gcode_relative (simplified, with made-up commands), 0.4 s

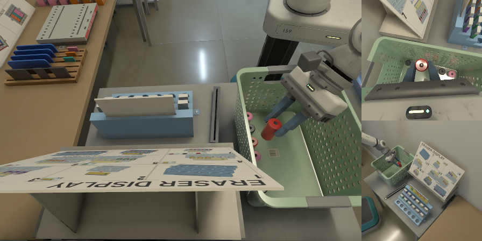R 658 -63 1002, 43 -42 -80, -78 -62 -10, 30. Camera 931 -164 1427, -45 -22 -86, -32 94 -7

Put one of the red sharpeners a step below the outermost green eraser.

G91 G1 X-42.0 Y-46.6 Z52.3 A-4.4 B-2.4 C15.9 S0.0
